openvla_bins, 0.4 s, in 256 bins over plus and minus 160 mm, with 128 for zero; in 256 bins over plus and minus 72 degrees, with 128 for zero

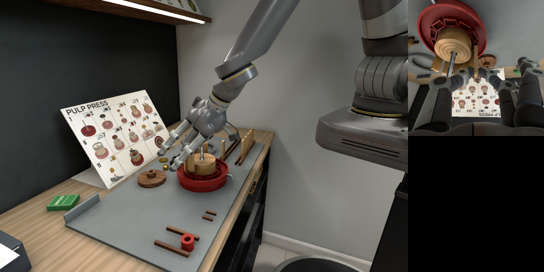R -39 38 697, -42 69 59, -62 25 -74, 3, tips 0 -15 175, 30 98 175, 0 12 177, -30 95 177. Base. Camera 429, -2 -94 -35

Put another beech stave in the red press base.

127 135 131 128 128 128 0 128 128 128 128 128 128 128 128 128 128 128 128 128 128 128
